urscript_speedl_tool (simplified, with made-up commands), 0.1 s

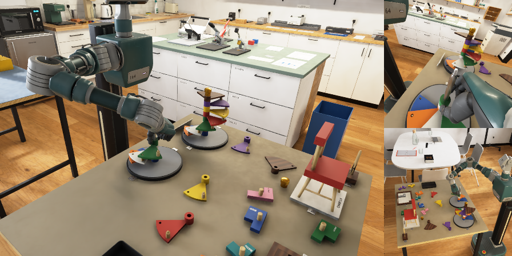R -117 513 852, -31 91 28, 65 -1 76, 13, tips 15 26 124, 15 64 125, 6 45 63, -11 43 56, -22 41 51. Base. Camera 623, 2 48 88, 100 -4 0

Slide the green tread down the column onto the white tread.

speedl(in_tool([0.008, 0.000, -0.031, 0.00, 0.00, 0.00]), a=5)
rq_move(217)
set_thumb([0.000, -0.010, 0.002])
set_index([0.000, 0.000, 0.000])
set_middle([0.000, 0.000, 0.000])
set_ring([0.000, 0.000, 0.000])
set_little([0.000, 0.000, 0.000])
set_base([0.000, 0.000, 0.00])
